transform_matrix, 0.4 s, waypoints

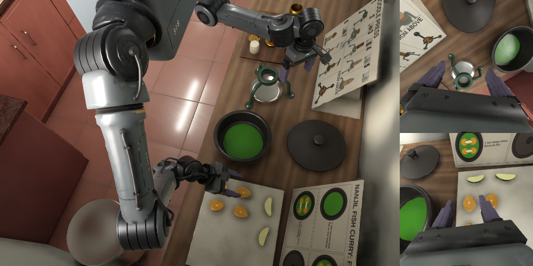R 275 -258 106, 70 11 -70, 15 -99 0, 58. L 390 156 242, 0 -12 -99, -72 -69 8, 94. Base. Camera 337 -529 1120, -22 39 -90, 95 28 -11
right matrix: 0.694 0.154 0.704 0.275 0.110 -0.988 0.108 -0.258 0.712 0.003 -0.702 0.106; gripper: 0.058
left matrix: 0.692 -0.722 -0.001 0.390 -0.717 -0.688 -0.117 0.156 0.083 0.082 -0.993 0.242; gripper: 0.094
base: 0.000 0.000 0.000

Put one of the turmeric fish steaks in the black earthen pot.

right matrix: 0.703 0.105 0.704 0.297 0.074 -0.994 0.074 -0.260 0.708 0.000 -0.707 0.055
left matrix: 0.692 -0.722 -0.001 0.390 -0.717 -0.687 -0.117 0.156 0.083 0.082 -0.993 0.243
